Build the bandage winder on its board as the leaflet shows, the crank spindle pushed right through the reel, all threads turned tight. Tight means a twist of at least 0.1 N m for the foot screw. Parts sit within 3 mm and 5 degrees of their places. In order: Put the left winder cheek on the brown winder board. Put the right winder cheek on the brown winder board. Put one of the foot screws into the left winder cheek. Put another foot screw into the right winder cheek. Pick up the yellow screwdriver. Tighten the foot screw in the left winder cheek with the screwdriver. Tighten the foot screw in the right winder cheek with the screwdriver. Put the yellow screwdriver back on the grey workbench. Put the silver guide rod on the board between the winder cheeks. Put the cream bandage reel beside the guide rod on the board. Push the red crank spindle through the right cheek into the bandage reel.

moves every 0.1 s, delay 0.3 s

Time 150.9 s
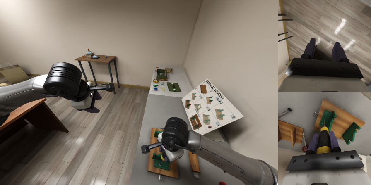C537 R529619291500600500471500596030e596583245 L452574324508591540504540408052e371559296 E529537

R499502499500560500500
R499502499500560499500
R498502500500561499500
R499502500500560499500
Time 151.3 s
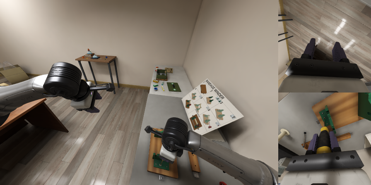C537 R529619290499600499553501585030e596585245 L452574324508591540504540408052e371559296 E529537

R499502500500560500500
R499502500501560500500
R499502501501560500500
R499502501500560500500e499498501
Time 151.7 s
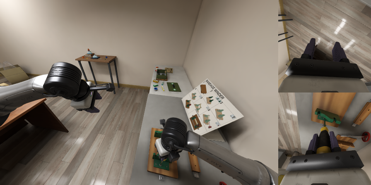C537 R529619290500600499599500515030e596586245 L452574324508591540504540408052e371559296 E529537

R500502502500560500500e502487500
R500502501500560499500
R500503501501561499500
R500503501501557499500
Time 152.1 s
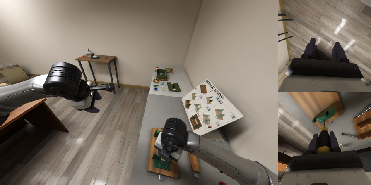C537 R528619290499600500576500435030e595586245 L452574324508591540504540408052e371559296 E529537

R501502501500536500500
R501502501500514500500
hold
hold
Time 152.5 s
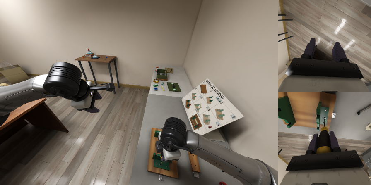C537 R528619291500600500495500400030e596584245 L452574324508591540504540408052e372559296 E529537

R500499500
R500496500501497499500
R500495500501477499500
R500497500500455500500
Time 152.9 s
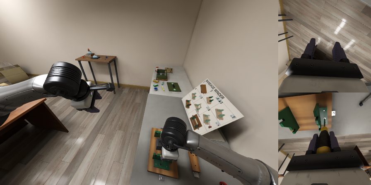C537 R528619291499600500490500401030e596584245 L452574324508591540504540408052e372559296 E529537

R500499499500443500500
R500500499500441500500
R501500499500441500500
R501499499500440500500
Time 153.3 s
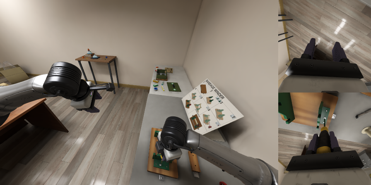C537 R528618291500600500542500409030e596583245 L452574324508591540504540408052e371559296 E529537

R501499499500440500500
R501500499500441500500
R501500500500441500500
R501499500500441500500
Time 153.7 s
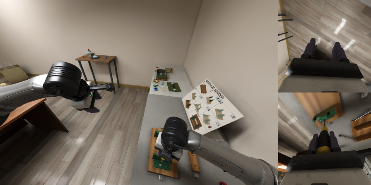C537 R529618290500600500593500463030e596582245 L452574324508591540504540408052e372559296 E529537

R501499500500441500500
R501500500500441500500
R501500500500440500500
R501500501500440500500
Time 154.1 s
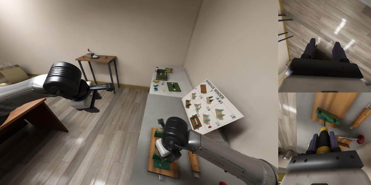C537 R529618290500600500589500545030e596582245 L452574324508591540504540408052e372559297 E529537

R501500501500440500500
R500500501500441500500
R500500501500441500500
R500500501500441500500
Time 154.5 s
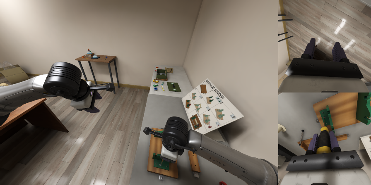C537 R529618290500600500524500597030e597581245 L452574324508591540504540408052e372559297 E529537

R500500501500441500500
R499500501500441500500
R499500501500441500500
R499500501500444500500
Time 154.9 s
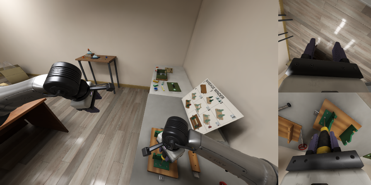C537 R529618291500600500442500582030e597581245 L452574324508591540504540408052e372559297 E529537

R500499501500464500500
R500499501500486500500
hold
R500500500
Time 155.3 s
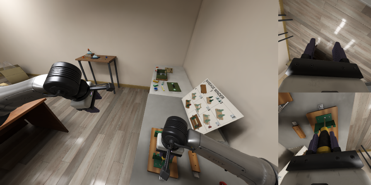C537 R529618291500600500401500515030e596581245 L452574324508591540504540408052e372559296 E529537

hold
R500504500
R500507500500504500500
R500505499500524500500
R501502499500545500500
R501502499500557500500
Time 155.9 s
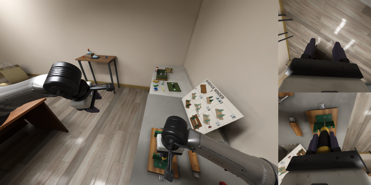C537 R529619291500600500401500511030e596581245 L452574324508591540504540408052e372559297 E529537

R501502499500560500500
R500502499500560500500
R500502499500560500500
R500502499500560500500
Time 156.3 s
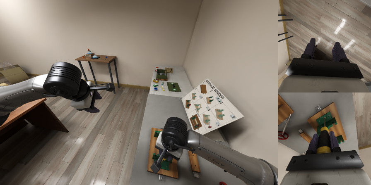C537 R529620291500600500426500568030e596582245 L452574324508591540504540408052e371559296 E529537

R500502499500560500500
R499502499500560499500
R499502499501560499500
R499503499501560499500
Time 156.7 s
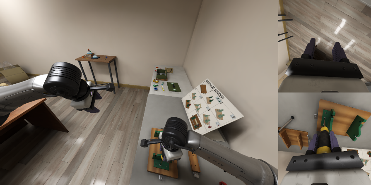C537 R529620291500600499503501600030e596583245 L452574324508591540504540408052e371559296 E529537

R499503499501561500500
R499503500500561500500e500501500
R499503500500560500500
R499503500500560500500
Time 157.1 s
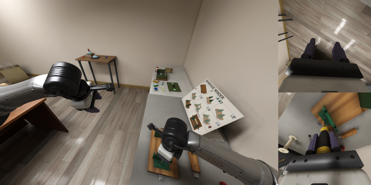C537 R529620290500600499577501563030e596584245 L452574324508591540504540408052e372559296 E529537

R499503500501560499500
R499503501500560499500
R500503501500560499500
R500503501500560500500
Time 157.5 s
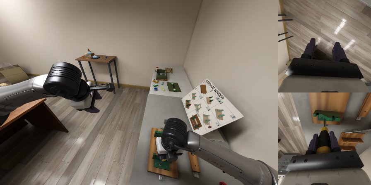C537 R529620290499600499600501493030e596584245 L452574324508591540504540408052e371559296 E529537

R500503501501560500500
R500503501500560499500
R500503501500556499500
R501503501500537499500
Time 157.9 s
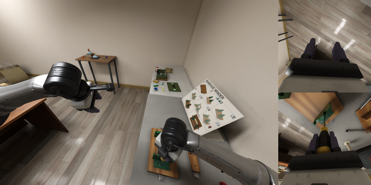C537 R528620290499600500561500420030e596585245 L452574324508591540504540408052e371559296 E529537

hold
hold
hold
R500499500
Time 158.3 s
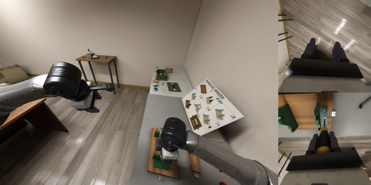C537 R528620291500600500491500400030e595586245 L452574324508591540504540408052e371559296 E529537

R500496499501497500500
R500495499501477500500
R501497499500455500500
R500499500500443499500
R500500499500441500500
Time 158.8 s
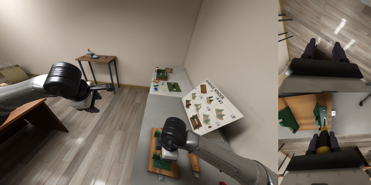C537 R528619291499600500495500400030e595586245 L452574324508591540504540408052e372559297 E529537

R500500499500441500500
R501500499500441500500
R501499499500440500500
R501499499500440500500
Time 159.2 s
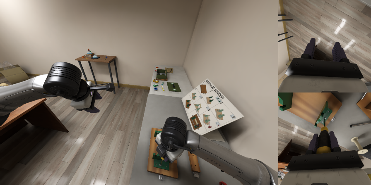C537 R528619290500600500568500427030e596585245 L452574324508591540504540408052e371559297 E529537

R501500500500440500500
R501500500500441500500
R501500500500441500500
R501500500500441500500
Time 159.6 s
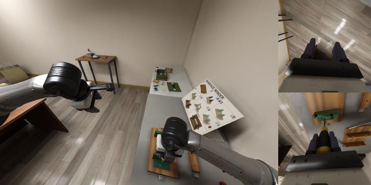C537 R529618290500600500600500494030e596584245 L452574324508591540504540408052e371559296 E529537

R501500501500441500500
R501500501500441500500
R501499501500440500500
R501499501500440500500
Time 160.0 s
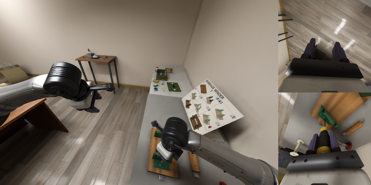C537 R529619290500600500562500578030e596583245 L452574324508591540504540408052e371559296 E529537

R500500501500441500500
R500500501500441500500
R500500501500440500500
R500500501500440500500
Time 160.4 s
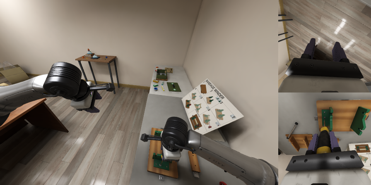C537 R529618290500600500492500600030e596582245 L452574324508591540504540408052e371559296 E529537

R499500501500441500500
R499500501500445500500
R499500501500465500500
R500500500500486500500
